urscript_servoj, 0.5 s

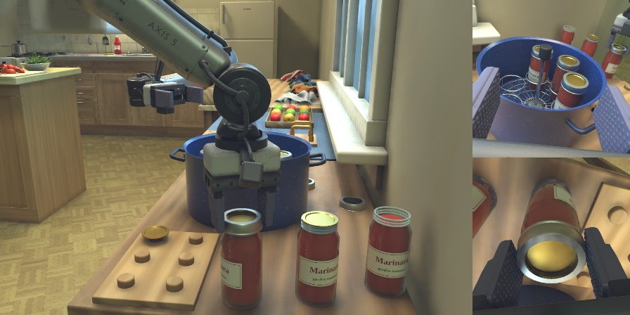R joints 81 78 -120 81 94 -52 75, 400 -619 132, 0 -1 -100, -96 -29 0, 57. L joints 51 5 -123 120 -51 -89 -84, 260 -135 230, 75 -66 0, -66 -75 0, 86. Torso joints 437. Base. Camera 401 -1168 378, -1 96 -28, 100 1 0
servoj([1.4131, 1.3602, -2.0869, 1.4142, 1.6466, -0.9033, 1.3110]) # right
rq_move(99) # right
servoj([0.8924, 0.0827, -2.1543, 2.0926, -0.8953, -1.5460, -1.4688]) # left
rq_move(22) # left
set_torso([0.437])
set_base([0.000, 0.000, 0.0000])

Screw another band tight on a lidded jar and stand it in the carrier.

servoj([1.4296, 1.3496, -2.1311, 1.4126, 1.6586, -0.8801, 2.3963]) # right
rq_move(125) # right
servoj([0.8896, 0.0849, -2.1585, 2.0899, -0.8998, -1.5455, -1.4655]) # left
set_torso([0.439])
set_base([0.000, 0.000, -0.0003])
